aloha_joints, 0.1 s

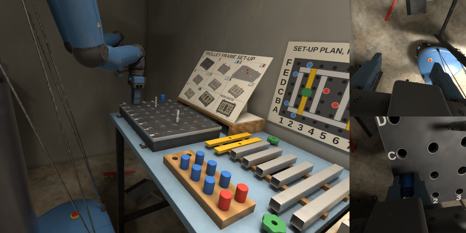R joints -43 11 85 0 -96 46, 391 74 67, 0 0 -100, -5 -100 0, 24. L joints 35 13 94 0 -107 -35, 433 464 132, 0 0 -100, 0 -100 0, 94. Torso joints 832. Base. Camera 35 -772 331, 54 77 -34, 83 -55 9
[0.613, 0.225, 1.635, 0.000, -1.860, -0.613, 1.00, -0.749, 0.191, 1.476, 0.001, -1.668, 0.802, 0.25, 0.832, 0.000, 0.000, 0.000]

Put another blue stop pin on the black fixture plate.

[0.612, 0.225, 1.634, -0.001, -1.859, -0.612, 1.00, -0.747, 0.192, 1.471, 0.000, -1.665, 0.800, 0.38, 0.832, 0.000, 0.000, 0.000]
